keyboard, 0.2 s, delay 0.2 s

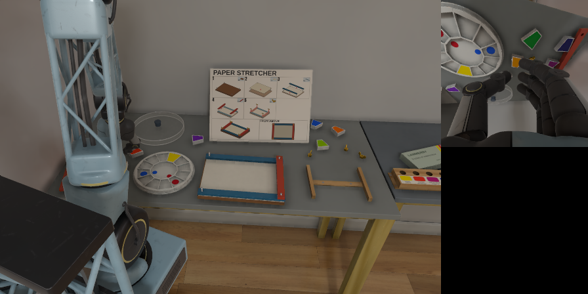R -352 726 904, -15 94 31, -99 -14 -8, 13, tips 0 -19 176, 30 17 178, 0 17 178, -30 17 178. Base. Camera 864, 0 62 78, 100 0 0

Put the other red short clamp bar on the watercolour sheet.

> a49 f1 k2 q1 j1
